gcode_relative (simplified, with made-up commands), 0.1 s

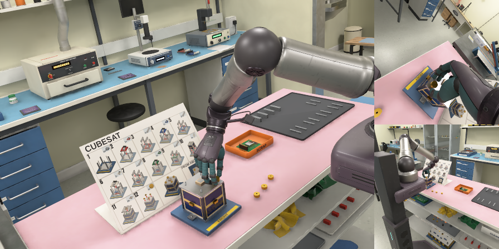R 467 238 988, 1 0 -100, -32 95 -1, 27, tips 15 25 124, 24 67 125, 6 68 125, -10 40 66, -21 39 60. Base. Camera -223 833 1585, 73 -55 -41, -64 -75 -14

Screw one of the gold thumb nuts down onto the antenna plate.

G91 G1 X0.0 Y0.0 Z0.0 A-0.1 B0.0 C12.6 S27.2
